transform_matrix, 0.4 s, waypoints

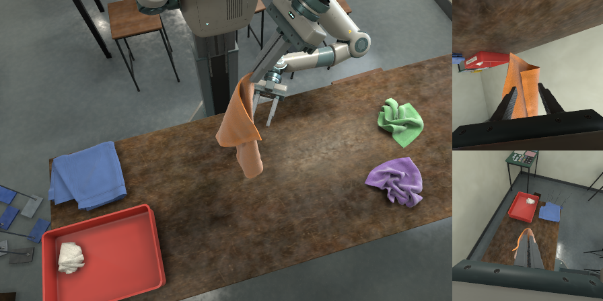R 609 -46 690, 13 -60 -79, -99 -17 -3, 3. L 507 29 257, 82 -56 -13, 56 83 0, 56. Base. Camera 1010 -206 1238, -40 8 -91, 27 96 -4
right matrix: 0.116 -0.985 0.126 0.609 -0.779 -0.169 -0.604 -0.046 0.616 -0.028 -0.787 0.690; gripper: 0.003
left matrix: -0.108 0.561 0.820 0.507 0.077 0.827 -0.556 0.029 -0.991 0.003 -0.133 0.257; gripper: 0.056
base: 0.000 0.000 0.000

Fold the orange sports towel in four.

right matrix: 0.114 -0.986 0.125 0.609 -0.779 -0.167 -0.605 -0.046 0.617 -0.028 -0.786 0.691; gripper: 0.000
left matrix: -0.086 0.455 0.886 0.511 0.048 0.890 -0.453 -0.012 -0.995 0.003 -0.099 0.243
